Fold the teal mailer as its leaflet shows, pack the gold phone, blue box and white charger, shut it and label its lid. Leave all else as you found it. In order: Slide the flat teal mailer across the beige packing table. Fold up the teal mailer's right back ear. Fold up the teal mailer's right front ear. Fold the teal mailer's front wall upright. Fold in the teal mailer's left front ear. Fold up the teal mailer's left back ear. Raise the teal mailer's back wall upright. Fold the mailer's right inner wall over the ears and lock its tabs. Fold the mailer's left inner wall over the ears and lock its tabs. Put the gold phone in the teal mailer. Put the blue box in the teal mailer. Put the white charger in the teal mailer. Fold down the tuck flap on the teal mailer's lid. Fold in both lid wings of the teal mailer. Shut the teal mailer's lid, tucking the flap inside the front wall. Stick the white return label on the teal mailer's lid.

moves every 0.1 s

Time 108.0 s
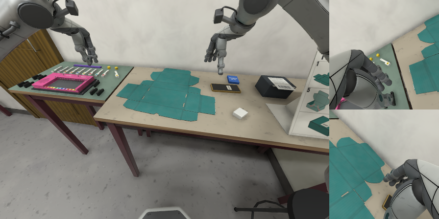C543 R546551363500600500495500600104t509490633i525612635m507613635r489613631e621537308 L426548364500600500505500400014t517460634i527428639m507431637r489435632e367547295

Li499504499m500510498r500505499
Li499506498
hold
Li499505498
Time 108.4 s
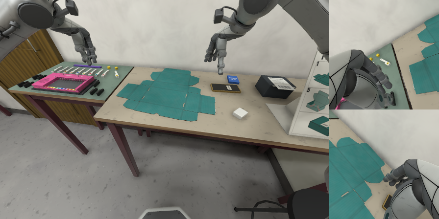C543 R546551363500600500495500600104t509490633i525612635m507613635r489613631e621537308 L426548364500600500505500400007t517460634i525435637m507439635r489438631e367547295

L500498498i499504498
hold
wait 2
R500498499 L500498498
R500493499e499495501 L500493498e501495501
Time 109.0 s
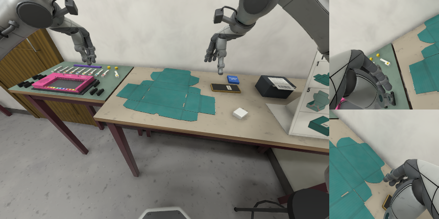C543 R546551363500600500495500600104t509490633i525612635m507613635r489613631e621537308 L426547364500600500505500400005t517460634i524439635m507439635r489438631e367547295

R500487498e499489501 L501487499e501489501
R500481498e499484501 L501481499e502484502
R500477499e498482502 L500477498e502482503
R501475499e498479502 L500475499e502479502
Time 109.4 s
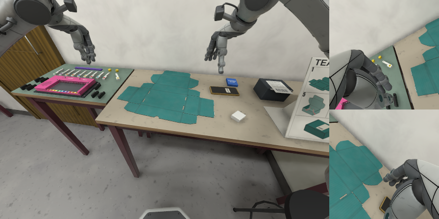C543 R546550363500600500495500600104t509490633i525612635m507613635r489613631e620537308 L426546364500600500505500400005t517460634i524439635m507439635r489438631e367546295

R500478499e499480501 L500478499e501479501
R500482499e499483501 L500481499e501483501
R500483499e499485501 L500483499e501485502
R501482499e499484501 L500482499e501484501
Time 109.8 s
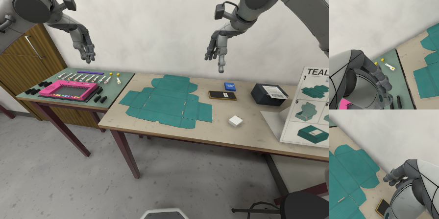C543 R546549363500600500495500600104t509490633i525612635m507613635r489613631e620536308 L426545364500600500505500400005t517460634i524439635m507439635r489438631e367546295

R500483498e500485501 L500483498e501485501
R500482498e499483501 L500481498e501484502
R500481499e499482501 L501481499e501482502
R500479499e499482501 L501480499e501481501
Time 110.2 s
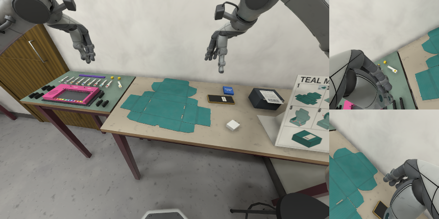C543 R546549363500600500495500600104t509490633i525612635m507613635r489613631e621536308 L426546364500600500505500400005t517460634i524439635m507439635r489438631e367546295

R500482499e499484501 L500482499e501484501
R500485499e499487501 L500484499e500486502
R500483499e499485502 L500483499e501485502
R500479499e499482501 L500480498e501482502
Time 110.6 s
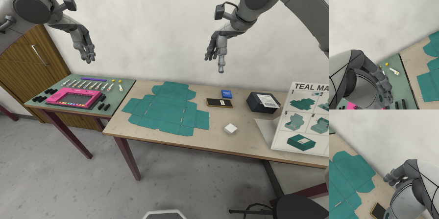C543 R546550363500600500495500600104t509490633i525612635m507613635r489613631e620537308 L426546364500600500505500400005t517460634i524439635m507439635r489438631e367546295

R501481498e499483501 L500481498e501483501
R501482498e499484501 L500482498e501484502
R500481499e499482501 L500480499e501482502
R500480499e499482501 L500480499e501482502
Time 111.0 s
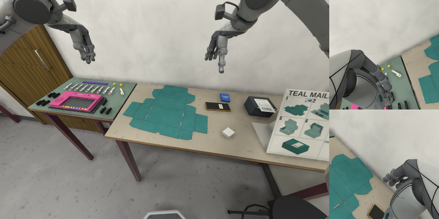C543 R546550363500600500495500600104t509490633i525612635m507613635r489613631e621536308 L426546364500600500505500400005t517460634i524439635m507439635r489438631e367546295

R500483498e500484501 L500484499e501484501
R500489498e500488501 L500489499e500488500
R500495499
hold
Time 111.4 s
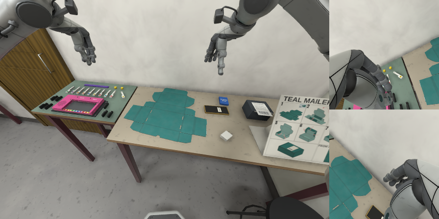C543 R547551363500600500495500600104t509490633i525612635m507613635r489613631e621537308 L426547364500600500505500400005t517460634i524439635m507439635r489438631e367547295

hold
hold
L501498498
B500500499
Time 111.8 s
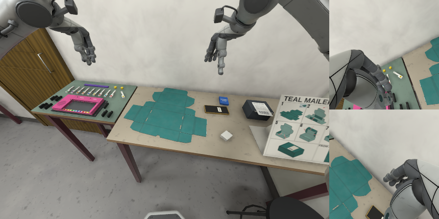C543 R546551363500600500495500600104t509490633i525612635m507613635r489613631e621537308 L426547364500600500505500400005t517460634i524439635m507439635r489438631e367547294

B498502493
B495506482
B491511469
B487515456
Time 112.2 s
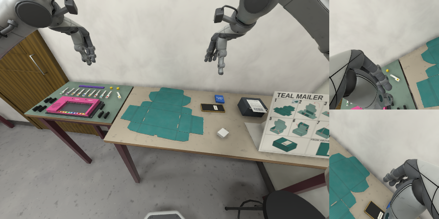C543 R546551362500600500495500600104t509490633i525612635m507613635r489613631e621537307 L426547363500600500505500400005t517460634i524439635m507439635r489438631e367546294

B484518446
B482521437
B481523431
B480525427
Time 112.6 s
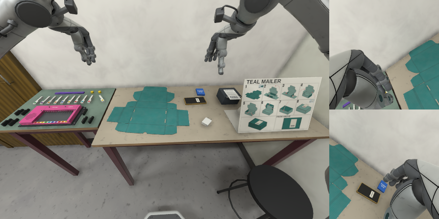C543 R546551363500600500495500600104t509490633i525612635m507613635r489613631e621537308 L426547364500600500505500400005t517460634i524439635m507439635r489438631e367547295

B480525425
B480525425
B480524429
B482522435
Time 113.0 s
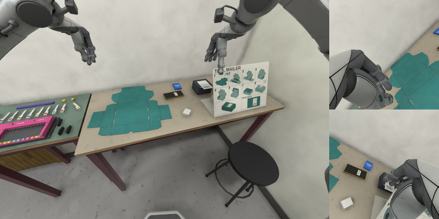C543 R546551363500600500495500600104t509490633i525612635m507613635r489613631e621537308 L426547364500600500505500400005t517460634i524439635m507439635r489438631e367546295

B484519442
B487516452
B490512464
B493507477
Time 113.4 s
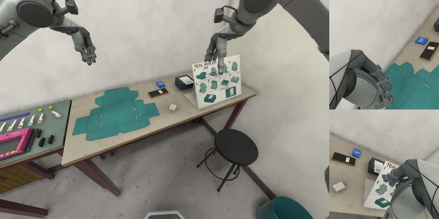C543 R546551363500600500495500600104t509490633i525612635m507613635r489613631e621537308 L426547364500600500505500400005t517460634i524439635m507439635r489438631e367547295

B497503489
hold
hold
hold
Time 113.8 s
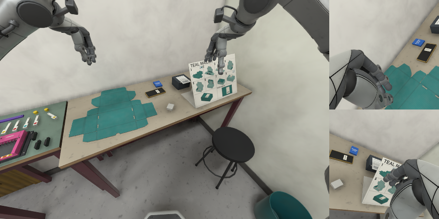C543 R546551363500600500495500600104t509490633i525612635m507613635r489613631e621537308 L426547364500600500505500400005t517460634i524439635m507439635r489438631e367547295

hold
hold
R499499498
R496501499499500502500
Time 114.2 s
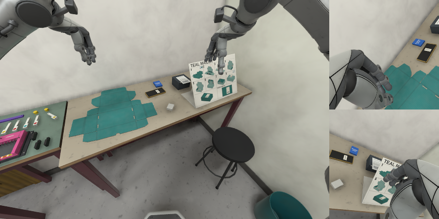C543 R546551363500600500495500600104t509490633i525612635m507613635r489613631e621537308 L426547364500600500505500400005t517460634i524439635m507439635r489438631e367547295

R490504498497500506500
R482507496496500511500e498507503
R474510494493501515500e498510504
R467511491490502520500e496514506
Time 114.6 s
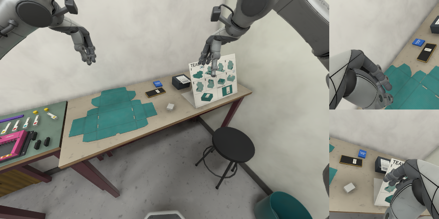C543 R538554361485599493495506600104t509490633i525612635m507613635r489613631e620540309 L426547364500600500505500400005t517460634i524439635m507439635r489438631e367546295

R460510489487503525500e495517507
R455507487483504529500e493519508
R451503486477507533500e493522508
R449497486471510537500e492526508
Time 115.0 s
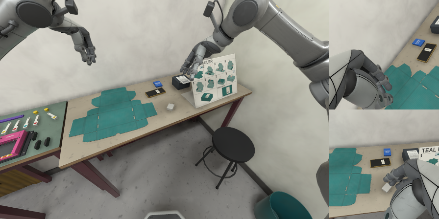C543 R517557355446580472495530595104t509490633i525612635m507613635r489613631e617547312 L426547364500600500505500400005t517460634i524439635m507439635r489438631e367547295

R450489488466513540500e491530508
R455482495459516541500e492532506
R461476504451519542500e491535505
R468471518444521543500e487538506
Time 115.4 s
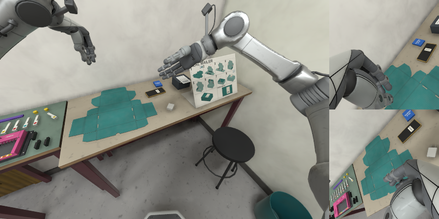C543 R496547353409513461482574565104t509490633i525612635m507613635r489613631e614559315 L426547364500600500505500400005t517460634i524439635m507439635r489438631e367546295

R477472534438522542500e484538506
R485480550432523541500e483536505
R490492563428523539500e480532506
R491508570426522537500e475526509
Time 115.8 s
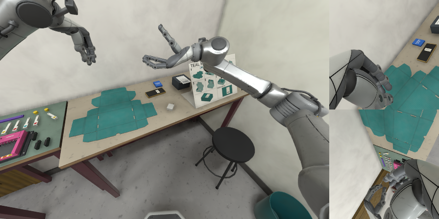C543 R488535376419444519442581492104t509490633i525612635m506613635r489613631e607573317 L426547364500600500505500400005t517460634i524439635m507439635r489438631e367547294

R487524571427521534500e470519512
R482538567429521530500
R477550558432522526500
R473559548435524523500
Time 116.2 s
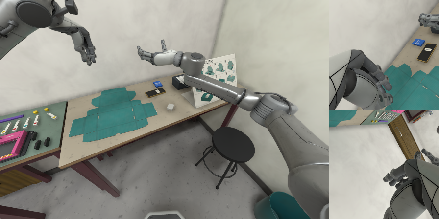C543 R482552408459477588409515461104t509490633i525612635m506613635r489613631e593577323 L426547364500600500505500400005t517460634i524439635m507439635r489438631e367546294

R473566538438527519500
R477570528442531515500
R485567518447533510500e451471517
R493558509455532505500e454463514
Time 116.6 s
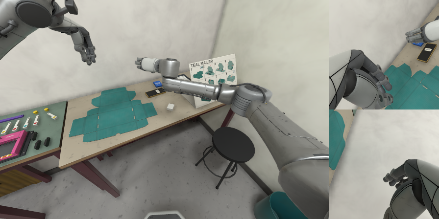C543 R474584422496552586404476510104t509490633i525612635m506613635r489613631e574569331 L426547363500600500505500400005t517460634i524439635m507439635r489438631e367546294

R501545502463531501500e456464510
R506534497468530499500e458465505
R509524492472527498500e460467503 Le502501502
R510517488476525497500e464471501
